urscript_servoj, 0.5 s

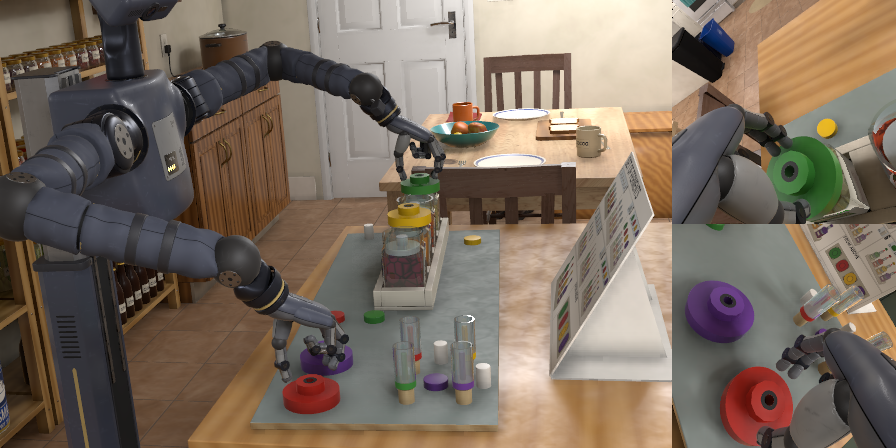R joints 12 89 -30 98 113 -42 -45, 457 -452 70, 0 0 -100, 78 62 0, 58, tips 15 10 124, 24 83 125, 6 83 125, -10 40 66, -21 39 60. L joints 112 64 -118 108 63 -59 63, 569 334 173, 0 0 -100, -99 -17 0, 53, tips 15 -13 125, 24 -81 126, 6 -81 125, -10 -40 66, -22 -39 59. Torso joints 673. Base. Camera 753 -1741 669, -17 95 -28, 98 16 -8
servoj([0.2072, 1.5530, -0.5252, 1.7070, 1.9739, -0.7338, -0.7860]) # right
rq_move(101) # right
set_thumb([0.015, 0.010, 0.124]) # right
set_index([0.024, 0.083, 0.125]) # right
set_middle([0.006, 0.083, 0.125]) # right
set_ring([-0.010, 0.040, 0.066]) # right
set_little([-0.021, 0.039, 0.060]) # right
servoj([1.9464, 1.1249, -2.0536, 1.8873, 1.1036, -1.0274, 1.0967]) # left
rq_move(113) # left
set_thumb([0.015, -0.013, 0.125]) # left
set_index([0.024, -0.081, 0.126]) # left
set_middle([0.006, -0.081, 0.125]) # left
set_ring([-0.010, -0.040, 0.066]) # left
set_little([-0.022, -0.039, 0.059]) # left
set_torso([0.673])
set_base([0.000, 0.000, 0.0000])

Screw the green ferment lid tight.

servoj([0.2063, 1.5515, -0.5258, 1.7066, 1.9725, -0.7322, -0.7864]) # right
servoj([1.8391, 0.7948, -1.9661, 1.6796, 1.1918, -1.7083, 2.1540]) # left
rq_move(114) # left
set_thumb([0.015, -0.012, 0.125]) # left
set_index([0.024, -0.082, 0.126]) # left
set_little([-0.021, -0.039, 0.059]) # left
set_torso([0.674])
